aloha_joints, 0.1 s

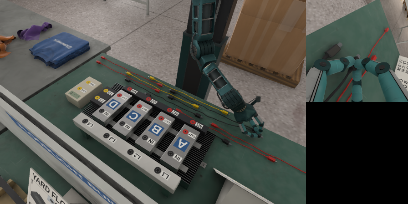R joints -57 10 71 44 -82 5, 212 450 50, 1 78 -63, 87 30 39, 6, tips 0 -14 150, 2 1 150, -15 9 152. Torso joints 811. Base. Camera 890 317 769, -56 -37 -74, -57 82 3
[-0.989, 0.178, 1.242, 0.760, -1.430, 0.084, 0.04, 0.000, -0.014, 0.150, 0.002, 0.001, 0.150, -0.015, 0.009, 0.152, 0.811, 0.000, 0.000, 0.000]

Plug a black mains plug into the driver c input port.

[-0.989, 0.178, 1.242, 0.760, -1.429, 0.084, 0.00, 0.000, 0.000, 0.143, -0.006, -0.006, 0.144, 0.002, -0.006, 0.140, 0.811, 0.000, 0.000, 0.000]
